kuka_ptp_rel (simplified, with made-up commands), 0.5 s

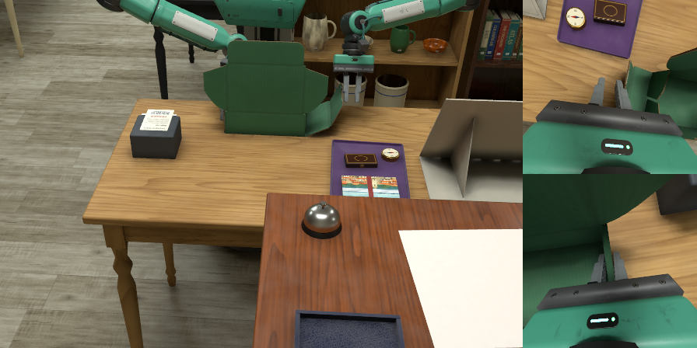R joints 95 17 -118 117 -133 76 -75, 535 -25 29, 56 -3 -83, 10 -99 10, 15. L joints 87 75 -98 135 55 -73 72, 489 333 102, 47 5 -88, 11 -99 0, 20. Torso joints 562. Base. Camera 2074 331 954, -80 -13 -58, -16 99 0

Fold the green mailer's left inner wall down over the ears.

R: PTP_REL {A1 -0.90, A2 -0.17, A3 -0.76, A4 -0.85, A5 -0.76, A6 -0.61, A7 -0.06}
R: GRIP(10.8)
L: PTP_REL {A1 -0.14, A2 -6.12, A3 3.13, A4 0.40, A5 2.30, A6 -1.21, A7 6.62}
L: GRIP(46.2)
SET_torso({t1 -0.8})
